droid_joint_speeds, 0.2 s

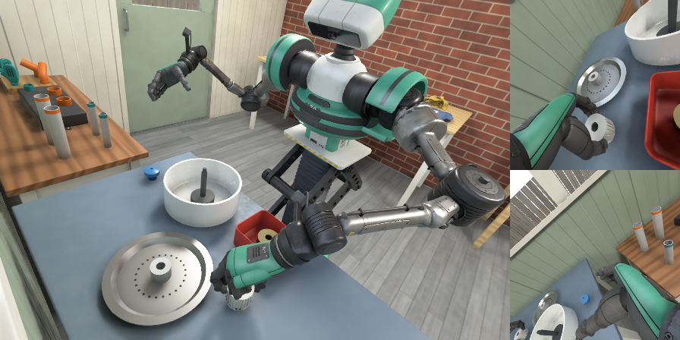R joints -6 38 41 125 -99 70 -120, 450 -336 216, 34 86 -38, 87 -45 -23, 96, tips 15 -12 123, 21 106 124, 4 106 125, -13 107 122, -28 104 102. L joints 70 60 -67 87 88 -52 -19, 587 281 51, 0 0 -100, -78 62 0, 47, tips 15 -15 124, 24 -76 125, 6 -78 125, -10 -40 58, -21 -40 53. Torso joints 236. Camera 821 488 533, -59 -59 -55, -77 62 16

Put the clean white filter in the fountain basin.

[0.00, 0.00, 0.00, 0.00, 0.00, 0.00, 0.00, 0.00, 0.000, 0.000, 0.000, 0.000, 0.000, 0.000, 0.000, 0.000, 0.000, 0.000, 0.000, 0.000, 0.000, 0.000, 0.000, 0.16, -0.07, 0.07, 0.30, -0.01, -0.28, 0.09, 0.67, 0.000, 0.000, 0.000, 0.000, 0.000, 0.000, 0.000, 0.000, 0.000, 0.000, 0.000, 0.000, 0.000, 0.000, 0.000, 0.000]
